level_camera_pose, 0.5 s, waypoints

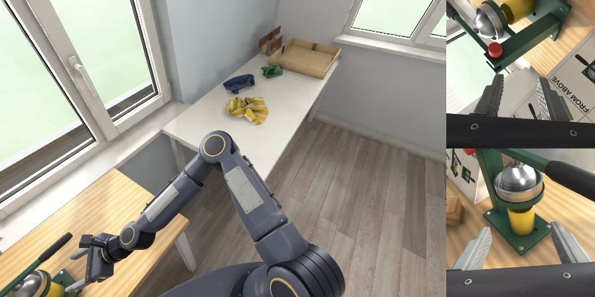R -415 655 132, -85 44 -28, -32 0 95, 72. L -552 585 -113, -24 54 81, -39 71 -59, 40. Base. Camera 802, 0 74 68, 100 0 0
R396664283415544472468500595072 L362646222476554581461571441040 B500500500

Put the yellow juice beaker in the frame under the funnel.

R397663283415544471468500595072
